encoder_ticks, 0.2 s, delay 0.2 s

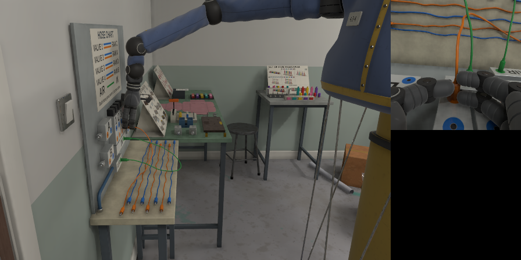R joints 89 56 -111 81 -61 -4 36, 854 -570 176, 15 -4 -99, 19 98 -1, 3, tips 0 -14 160, 15 10 161, -15 13 162. Torso joints 917. Base. Camera 870 772 606, -22 -92 -32, -97 23 1
3058,2681,788,2969,1348,2004,2463,3,0,-14,160,15,10,161,-15,13,162,917,0,0,2048

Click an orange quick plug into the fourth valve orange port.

3056,2682,790,2969,1349,2002,2463,0,0,5,146,15,-4,152,-15,-5,151,917,0,0,2048
